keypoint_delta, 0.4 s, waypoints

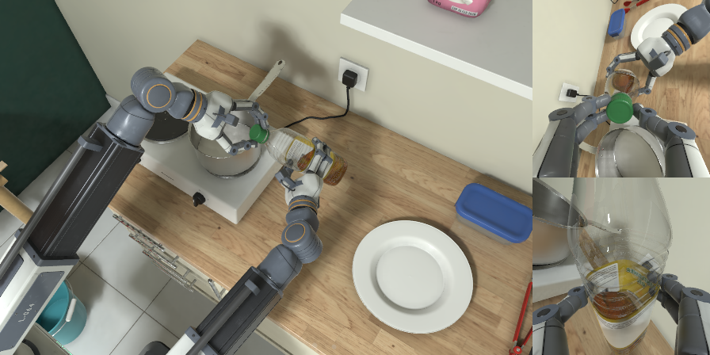R 24 889 582, 6 22 97, 75 -66 11, 74, tips 0 -46 145, 12 43 146, -12 46 147. L -78 771 564, 66 74 12, -42 50 -76, 26, tips 0 22 145, 12 -22 146, -12 -22 146. Camera 1067, -6 86 51, 100 7 0

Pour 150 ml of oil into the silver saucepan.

R500500500512491501488509498t500533493i500472495m500472496 L498500501526476504476522495t500469485i500524490m500524490
